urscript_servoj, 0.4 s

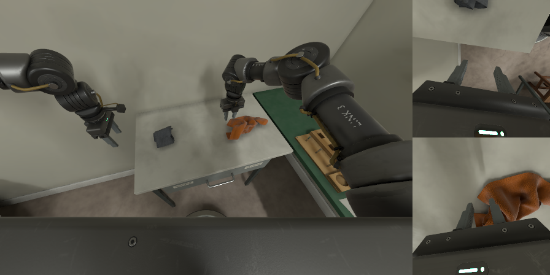R joints 95 1 -127 54 -61 24 -49, 649 -129 865, 1 -1 -100, 29 -96 2, 35. L joints 114 53 -122 118 -72 6 72, 450 376 952, 0 0 -100, -98 -18 0, 60. Torso joints 735. Base. Head 0 55. Camera 122 0 1420, 57 0 -82, 0 -100 0
servoj([1.6521, 0.0129, -2.2241, 0.9397, -1.0722, 0.4233, -0.8597]) # right
rq_move(173) # right
servoj([1.9829, 0.9319, -2.1330, 2.0576, -1.2577, 0.1101, 1.2527]) # left
rq_move(115) # left
set_torso([0.735])
set_base([0.000, 0.000, 0.0000])
set_head([0.0012, 0.9593])

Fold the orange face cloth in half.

servoj([1.5404, -0.0560, -2.2280, 0.8000, -1.1021, 0.3489, -0.9115]) # right
servoj([1.9796, 0.9302, -2.1334, 2.0577, -1.2557, 0.1070, 1.2546]) # left
rq_move(114) # left
set_torso([0.737])
set_base([0.000, 0.000, 0.0003])
